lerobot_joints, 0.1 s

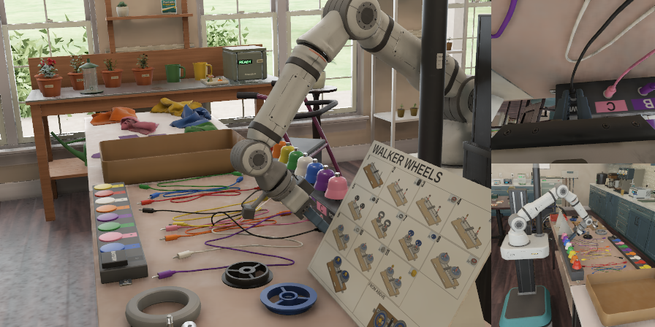R joints -108 53 89 10 80 9, -118 423 842, 3 -67 -74, 100 5 0, 11. Torso joints 492. Base. Camera -1252 827 1302, 95 -20 -26, -22 -97 -4
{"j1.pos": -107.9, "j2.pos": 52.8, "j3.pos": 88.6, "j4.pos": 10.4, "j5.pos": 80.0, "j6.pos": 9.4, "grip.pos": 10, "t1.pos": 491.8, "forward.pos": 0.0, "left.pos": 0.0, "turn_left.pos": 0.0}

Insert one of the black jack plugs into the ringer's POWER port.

{"j1.pos": -108.2, "j2.pos": 52.2, "j3.pos": 90.5, "j4.pos": 10.6, "j5.pos": 79.3, "j6.pos": 9.5, "grip.pos": 0, "t1.pos": 491.8, "forward.pos": -0.1, "left.pos": 0.0, "turn_left.pos": 0.0}
